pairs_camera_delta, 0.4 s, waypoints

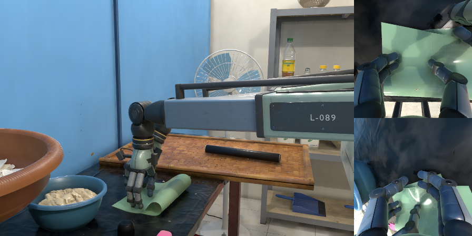R -138 202 1048, -45 89 -10, 59 38 71, 19, tips 0 -19 146, 12 18 146, -12 17 146. L -95 225 958, -1 98 18, 39 -16 91, 62, tips 0 41 146, 12 -38 146, -12 -38 147. Camera 415, 0 -98 -18

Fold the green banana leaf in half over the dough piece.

R: position x=+7 y=+4 z=+6 rotation rx=+0.5 ry=+2.5 rz=+0.6 grip=+9 thumb thumb_x=+0 thumb_y=+0 thumb_z=+0 index index_x=+0 index_y=+0 index_z=+0 middle middle_x=+0 middle_y=+18 middle_z=+4 | L: position x=+0 y=+3 z=+0 rotation rx=-0.5 ry=-0.2 rz=+0.1 grip=-1 thumb thumb_x=+0 thumb_y=+0 thumb_z=+0 index index_x=+0 index_y=+0 index_z=+0 middle middle_x=+0 middle_y=-1 middle_z=+0
